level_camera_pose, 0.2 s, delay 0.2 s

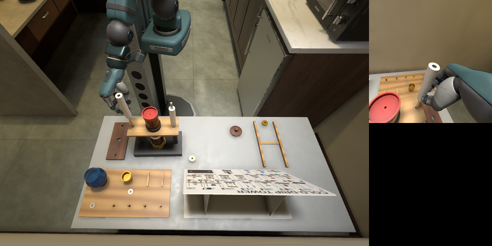R -214 502 373, 26 92 -28, -71 -1 -71, 3, tips 16 34 123, 16 59 124, 7 45 63. Base. Camera 787, 0 85 53, 100 1 0
R446625343526592472429499429003t500500500i500500500m500500500 B500500500

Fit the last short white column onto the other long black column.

R446626343526592472429499429000t502506498i502491497
